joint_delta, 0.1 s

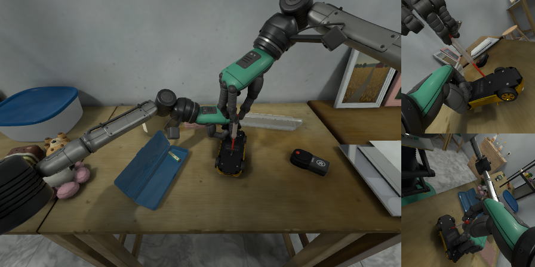R joints 109 28 -78 71 123 -91 -70, 557 -45 177, 0 1 -100, -47 88 1, 2, tips 15 38 124, 24 55 125, 6 56 125, -10 43 56, -22 42 51. L joints 80 28 -67 74 118 -49 -63, 613 -47 51, 7 -47 -88, -9 88 -47, 0, tips 21 -44 80, 17 -50 125, 6 -44 74, -10 -40 66, -22 -38 60. Torso joints 122. Base. Head 5 25. Camera 222 8 418, 74 7 -67, 8 -100 -2

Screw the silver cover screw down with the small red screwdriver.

R482499519471519471433498t502512496i498493497m500494497r500499500l501499501 L500500500498500499498500t500500500i499496500m500500500r500500500l500500500 B500500500 E499500
